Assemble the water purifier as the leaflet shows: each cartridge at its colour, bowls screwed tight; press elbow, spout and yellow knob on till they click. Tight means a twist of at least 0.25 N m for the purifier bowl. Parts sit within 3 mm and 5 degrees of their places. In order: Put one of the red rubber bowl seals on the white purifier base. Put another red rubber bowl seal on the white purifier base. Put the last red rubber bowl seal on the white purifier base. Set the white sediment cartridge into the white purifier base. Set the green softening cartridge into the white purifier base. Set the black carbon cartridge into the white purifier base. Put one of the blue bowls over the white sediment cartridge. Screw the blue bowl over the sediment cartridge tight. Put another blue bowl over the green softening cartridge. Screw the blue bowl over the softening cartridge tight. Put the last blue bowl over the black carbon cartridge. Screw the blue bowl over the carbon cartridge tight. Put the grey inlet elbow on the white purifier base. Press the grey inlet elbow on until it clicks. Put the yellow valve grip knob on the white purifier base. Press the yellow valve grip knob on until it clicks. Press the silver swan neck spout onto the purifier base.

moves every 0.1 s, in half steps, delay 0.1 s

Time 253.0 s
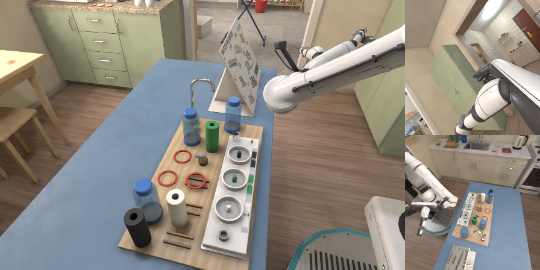C541 R598572436531508595589461474136t521485675i530648677m506649678r482650673l460647646e622524338

hold
B500505500
B500517500
R500498496 B500533500
B500545499
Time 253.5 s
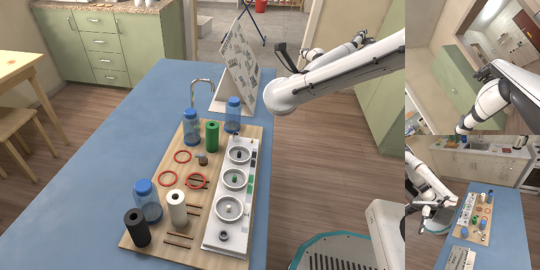C541 R596572429531508595589461474136t521485675i530648677m506649678r482650673l460647646e620525331

B500552499
B500551500
B500545500
B500535499
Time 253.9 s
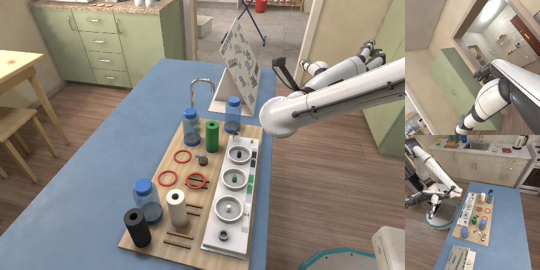C541 R590572407531508595588461474136t521485675i530648677m506649678r482650673l460647646e615524310

B500519499
hold
hold
hold
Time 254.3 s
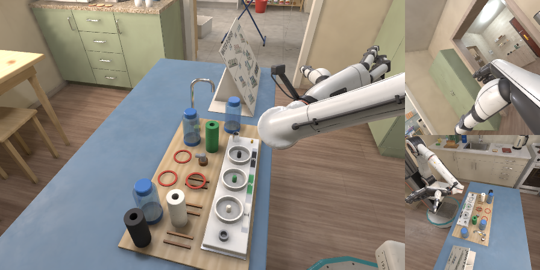C541 R589572403531508595588461474136t521485675i530648677m506649678r482650673l460647646e614524305

hold
hold
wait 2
Rm500498500
Ri497500500m500479499r500489502l500498501
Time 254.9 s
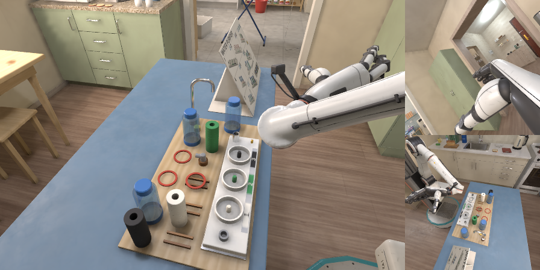C541 R589572403531508595588461474136t521485675i530648677m506649678r482650673l460647646e614524305

Ri494500500m500443482r500447494l502472509
Ri493500499m502425449r502413457l508428497
Rm503444435r504430429l510415458
Rm503476453r502471435l506448433
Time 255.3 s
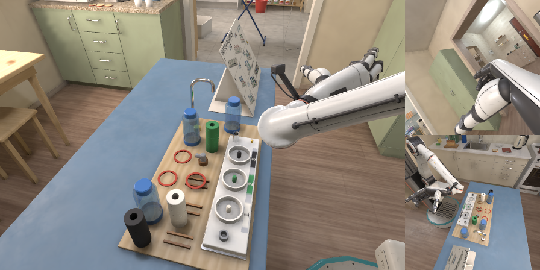C541 R589572403531508595589461474105t521484675i523648676m507574639r484570644l466587650e613525305

Ri499500500r501496468l502486453
Rm500499494l500501479
Rm500500498r500500497l501501494
Ri500497501l501501495
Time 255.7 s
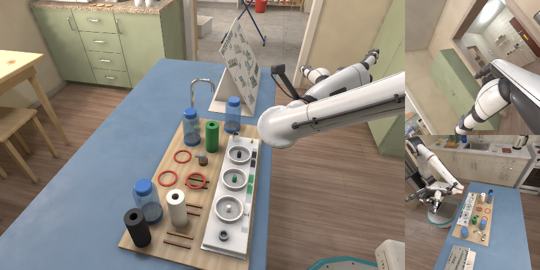C541 R589572403531508595588461474100t521484675i522648676m509562606r485556595l469555588e614525305

R495502497t500506501i500487502
R486504492t500511502i500482502l500500499
R473510487498496496500t500512501i500486501
R462516483494492494500t500512500i500489500
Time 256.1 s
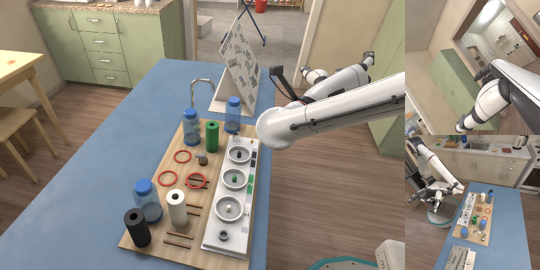C541 R587573402531508595588461475083t522493677i522632678m509562606r486557594l470556585e612525305

R452522480488484489500t500510500i500489500
R445526476481472480500t500511500i500490500
R444528473475460472500t500511500i500489499
R446526474469452466500t500510500i500489492
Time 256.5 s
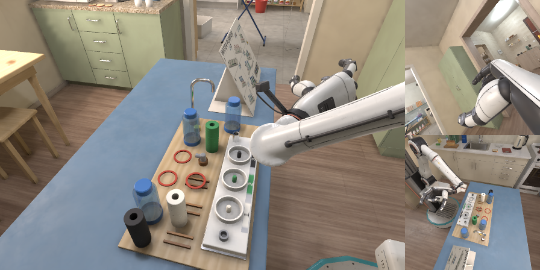C541 R575579397517516597585448493061t522508677i522618678m509562606r486557594l469555585e612524301

R448526475465448464500t499510499i500488484
R447528477462446462500t500509497i502489481
R444528477462448462500t500509491i502490487
R442526476462448462500t501510483i502490495
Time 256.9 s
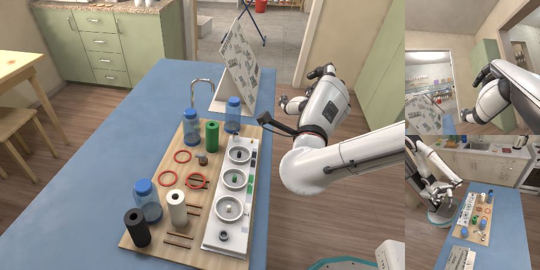C541 R561586392489540591562431538039t522521675i523601659m509562606r486557594l469555585e628520293

R439528477463450463500i501490499
R439528477462452465500t501508488i501489500
R438528479464456466500t502511494i501495500
R436526480466456467500t502510497i501496500
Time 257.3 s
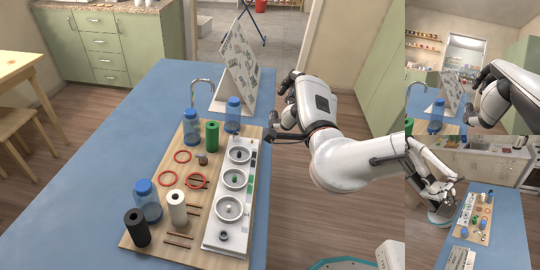C541 R546595387475567570523434572020t523533657i525588657m509562606r486557594l469555585e642519288

R435528481468458468500t501507499i500498500
R433528480468460471500t501506500
R433530480469462473500t500498500
R433530480471464474500t500504498i501493497m500500498r500500498l501500498
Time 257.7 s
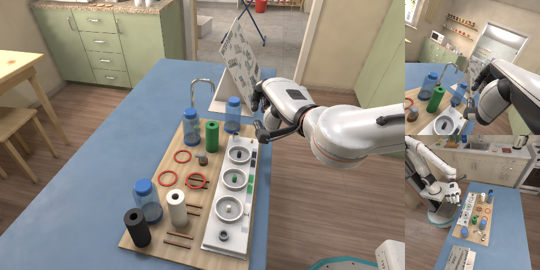C541 R532603381478587544486453587009t525543655i525586657m509562606r486557594l469555585e641519288

R432528482473466475500t500502500i500499500m499500500r501500500l501500500
R432528482472468477500t500506500m500500501r500500501
R434530483473470478500t500504499i500499499m500501500r500501500l501500500
R434530483476472482500t501509496i502492496m500500496r500500496l500501497
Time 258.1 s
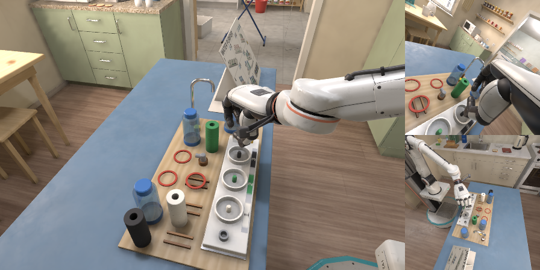C541 R517612376489597520458478588005t524546654i525584656m509562605r486557594l470555584e629520294

R430532481480474486500t500500501i499500500m500500501r500499500l500500501
R431534479483480490500t500499502i499504502m500500502r500500502l500500501
R432534478487488495500
R435534477494494499500
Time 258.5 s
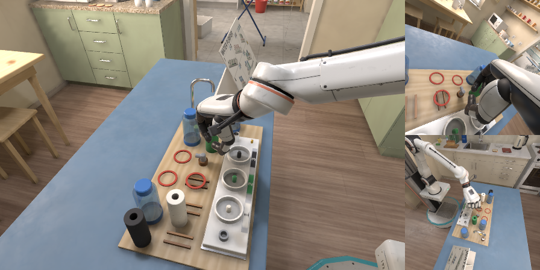C541 R503620370499600504442496581003t525549654i526583656m509562605r486557594l470556584e614524301

R434536474497496501500
R434538474
R438536476
R440534475
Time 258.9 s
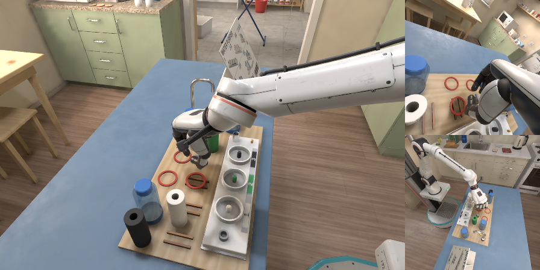C541 R488628365500600502440499580003t525549655i525584656m509562605r486557594l470556584e601529304

R447528479
R456524484
R469522489
R483520493
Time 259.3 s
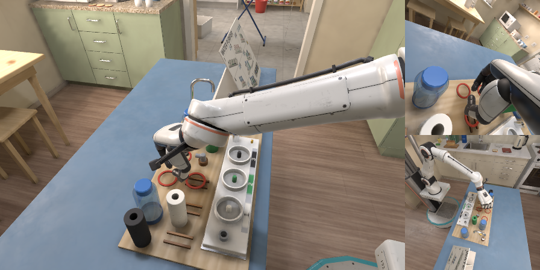C541 R477635360500600502440498580003t525549655i525584656m509562605r486557594l470556584e593534305

R495514497
R502510501
R503506502
R502502501
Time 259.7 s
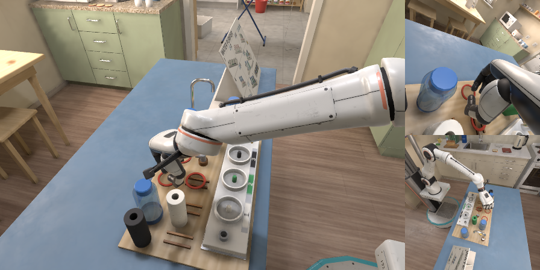C541 R475638360499600502440498580003t525549655i525584656m509562605r486557594l470556584e591535305

hold
hold
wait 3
R504496500
hold
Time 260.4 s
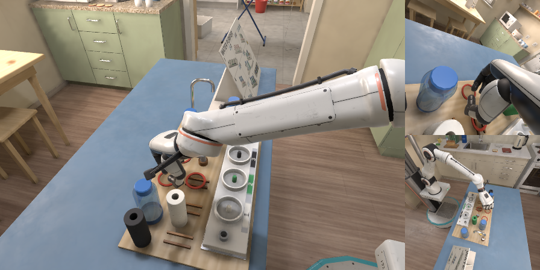C541 R475638360499600502440498580003t525549655i525584656m509562605r486557594l470556584e592535305

hold
hold
hold
R503502499
R504506500
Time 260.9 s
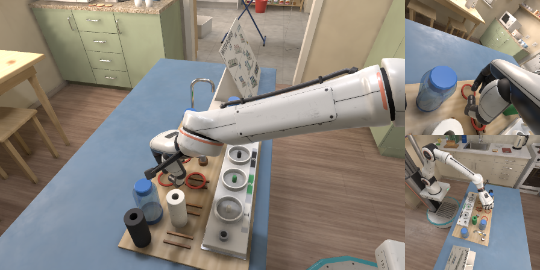C541 R476639360499600502440498580003t525549655i525584656m509562605r486557594l470556584e592535305

R505508499
R505508499
R505508499
R505508499
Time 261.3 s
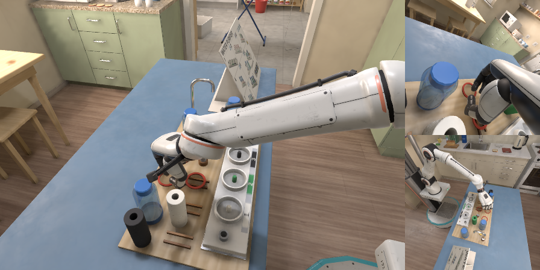C541 R476641360499600502440498580003t525549655i525584656m509562605r486557594l470556584e592535305

R504508500
R504508500
R505508499
R504506498
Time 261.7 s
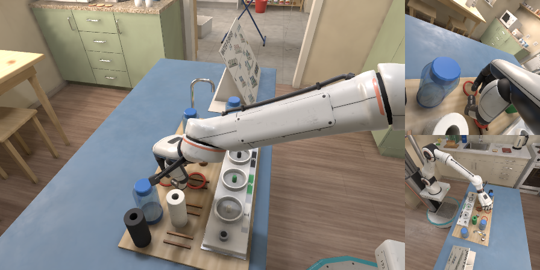C541 R477643359499600502440498580003t525549655i525584656m509562605r486557594l470556584e591535305

R503506499
R503508499500502500500
R502510501
R502508501
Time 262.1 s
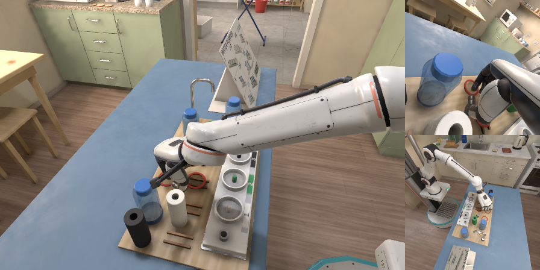C541 R477645359499600502441498580003t525549655i525584656m509562605r486557594l470556584e591535305

R502508501
R503508499
R503508499
R500508500
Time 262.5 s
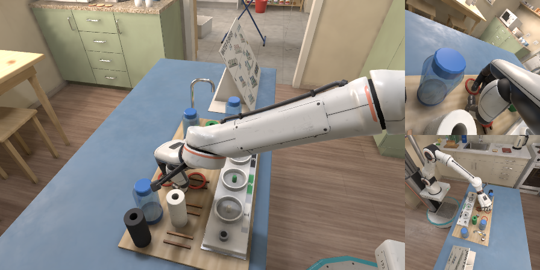C541 R477647359499600502441498580003t525549655i525584656m509562605r486557594l470556584e590536306

R500508500
R502508501
hold
hold
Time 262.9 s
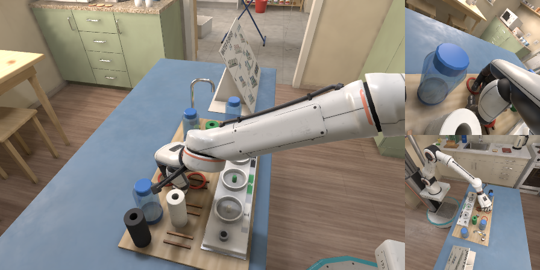C541 R477649359499600502441498580003t525549655i525584656m509562605r486557594l470556584e589537306

hold
Rt500504500i500497500
Rt499506500i500496500
Rt500505500i501495500
Rt500504500i501495500
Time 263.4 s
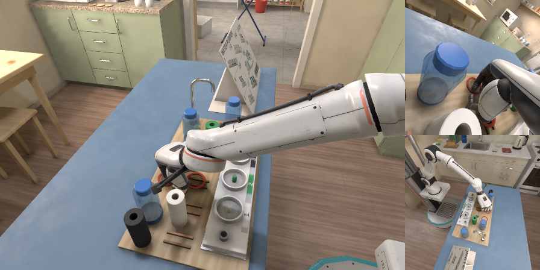C541 R477649359499600502441498580000t524554655i526581657m509562605r486557594l470556584e589537306

Rt500503500i500495500
Rt500503500i500495500
Rt500504500i500496500
R501500498t500501499i500498499r500500499
Rt501504498i501496498m500500497r500500496l501500498
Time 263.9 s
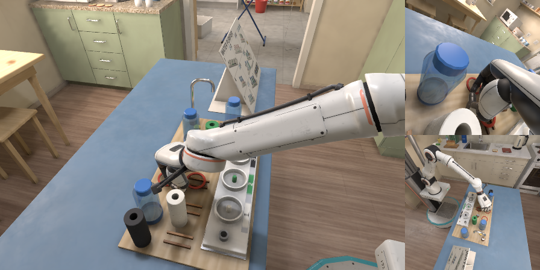C541 R477649359499600502441498580000t524558655i526576657m509562605r486557594l470556584e589537306

Rt500502498i500497498m500499495r500500496l501500496
Rt500502499i500497499m500500495r500500496
Rm500500496r500501496l500501497
Rm500501497l500501497
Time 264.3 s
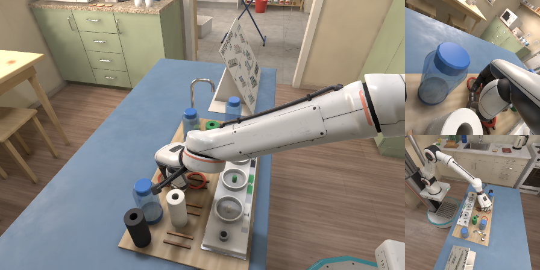C541 R477649359499600502441498580000t524558654i526575657m509562600r486557589l470556581e589537306

Rr499501498
Ri500498499
Rm500500499r500501499
R500494500t500501499i500499499
R496476502t500499499i500502499m500499501r500500501l501500501
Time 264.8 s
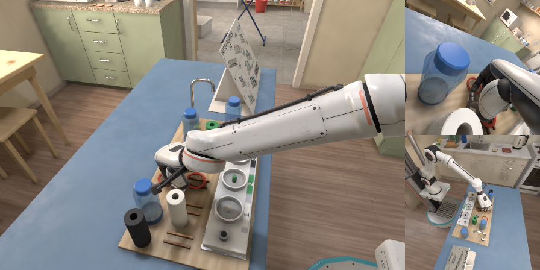C541 R477649359499600502441498580000t524557654i526575657m509563597r486559586l470557578e589537306

R494460503t500494500i499507500m499499505r500498504l500500502
R494458503t500491500i499510500m500498506r500499507l500499502
R496468502t500492501m500499505l500500502
R496480502m500500503r500500503l500500502
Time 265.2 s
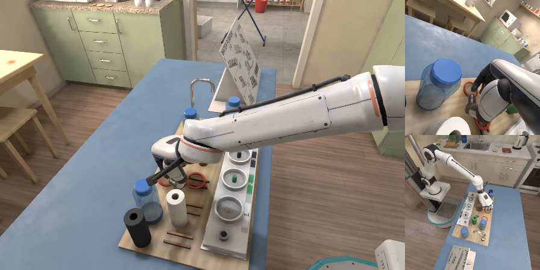C541 R475641360499600502441498580002t524549654i526585656m509560603r486557593l469556580e591535305

Rt500499500m499501502l500500502
Rl500500502
Rm500501501l501500502
R501494503
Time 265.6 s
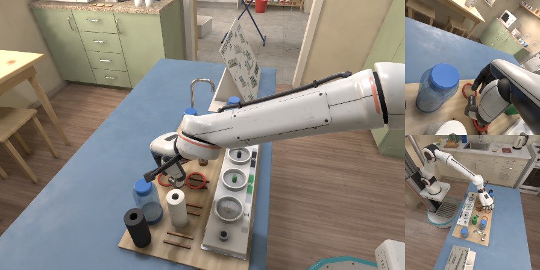C541 R475641360499600502441498580005t524548654i525586657m509561605r486557594l469556583e590536305

R491484516l501499501
R481476533l500499501
R474484545499498502500
R473498547
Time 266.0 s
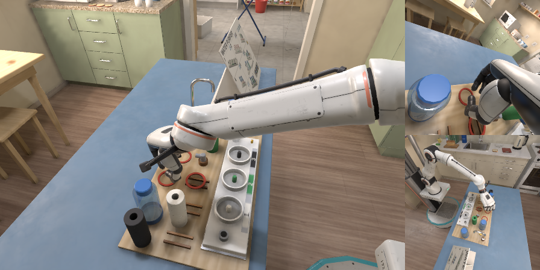C541 R471638366499600502440498580005t524548654i525586657m509562606r486557594l470555584e588538308

R482510531
R494518510
hold
R503502499
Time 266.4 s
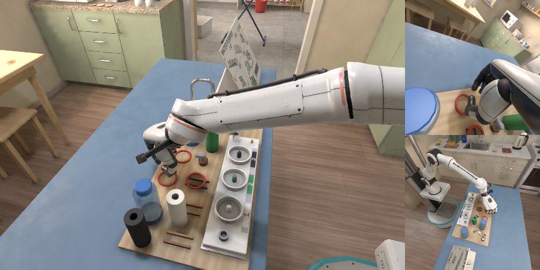C541 R469641370498600501440498580005t524548654i525586657m509562606r486557594l469555584e585541311

hold
hold
R500500500
R501504503
R501508503
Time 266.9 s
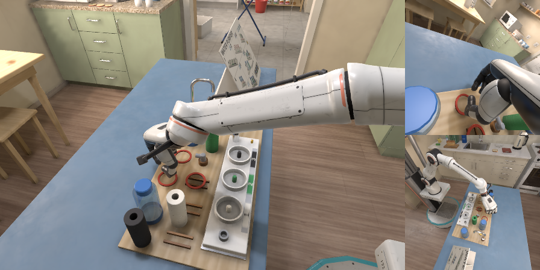C541 R469641371498600502440497580005t524548654i525586657m509562606r486557594l469555584e585541311

R501508503
R502508501
R502508501503500499500
R502508501
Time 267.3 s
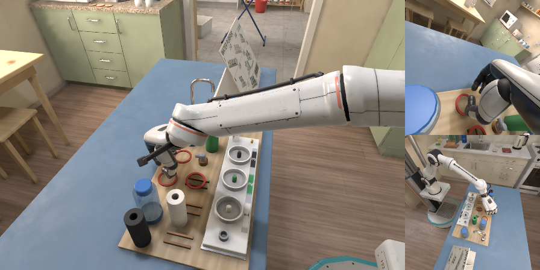C541 R468643371498600502440497580005t524548654i525586657m509562606r486557594l469555584e584542311

R500508500
R502506501
R503506499
R503508499
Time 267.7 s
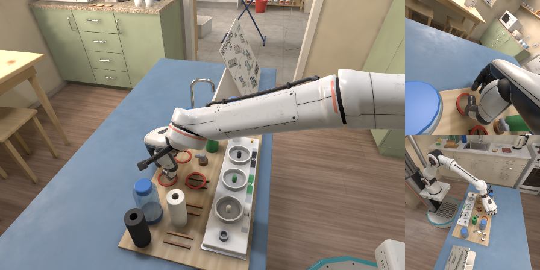C541 R468645371499600503440497580005t524548654i525586657m509562606r486557594l469555584e583542311

R500508500
R500508500
R503508499
R503508499
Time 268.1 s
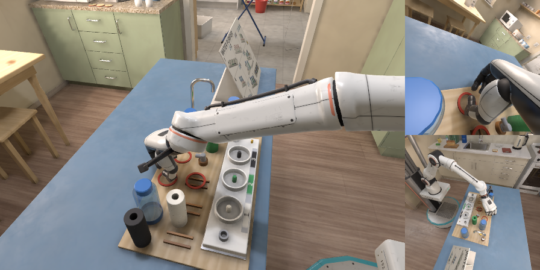C541 R468647371499600503440497580005t524548654i525586657m509562606r486557594l469555584e583543311

R502508501
R502506501
hold
hold
